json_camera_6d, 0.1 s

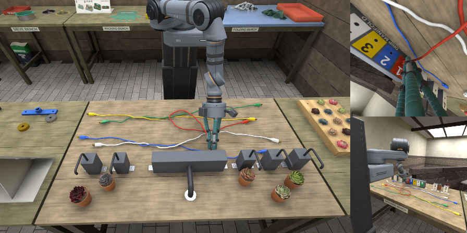R 167 134 791, 1 98 18, -2 -18 98, 13. Base. Camera 719, 0 -69 -72
{"arm": {"position": [0.167, 0.134, 0.791], "rotation": [-1.000, 0.013, -0.014, -0.016, -0.178, 0.984], "gripper": 0.013}, "base": [0.000, 0.000, 0.000]}

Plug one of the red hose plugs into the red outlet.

{"arm": {"position": [0.167, 0.138, 0.788], "rotation": [-1.000, 0.011, -0.010, -0.012, -0.169, 0.985], "gripper": 0.000}, "base": [0.000, 0.000, 0.000]}
